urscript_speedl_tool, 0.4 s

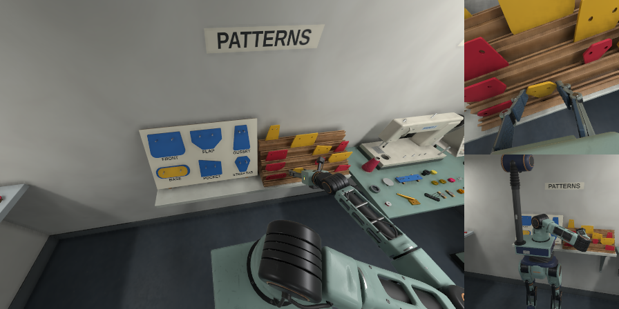R 367 699 500, -5 71 70, 100 0 7, 72. Base. Head -10 48. Camera 771, 0 74 67, 100 0 0

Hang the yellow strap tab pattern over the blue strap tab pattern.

speedl(in_tool([0.079, -0.009, -0.084, 0.00, 0.00, 0.00]), a=5)
rq_move(143)
set_base([0.000, 0.000, 0.000])
set_head([0.00, 0.00])
